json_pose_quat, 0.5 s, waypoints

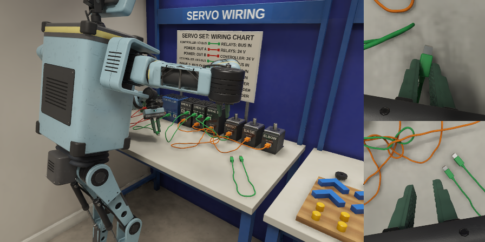R 397 -401 221, 31 5 -95, 14 -99 -1, 25. L 334 -31 56, -21 -45 -87, -91 42 0, 15. Base. Camera -538 -928 566, 72 60 -34, 64 -77 2
{"right": {"position": [0.397, -0.401, 0.221], "rotation": [0.014, -0.985, -0.068, -0.159], "gripper": 0.025}, "left": {"position": [0.334, -0.031, 0.056], "rotation": [0.217, 0.521, -0.813, 0.139], "gripper": 0.015}, "base": [0.000, 0.000, 0.000]}

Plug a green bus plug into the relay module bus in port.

{"left": {"position": [0.358, 0.089, 0.141], "rotation": [0.212, 0.708, -0.633, 0.232], "gripper": 0.000}}
